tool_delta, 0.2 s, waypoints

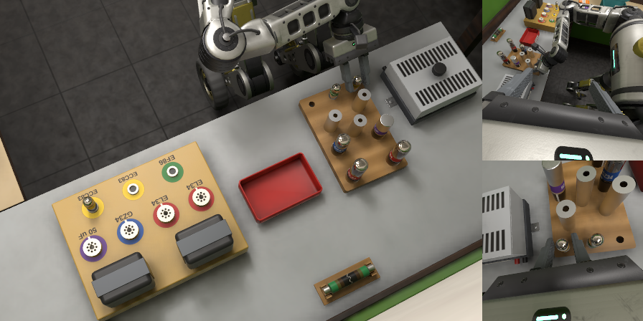R 313 1140 597, 30 76 -58, -89 0 -46, 34. L 399 842 833, -68 59 -44, -49 8 87, 110. Base. Camera 1989, 4 94 33, 100 -4 0

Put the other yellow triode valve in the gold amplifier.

R498500501500500500500 B500500500
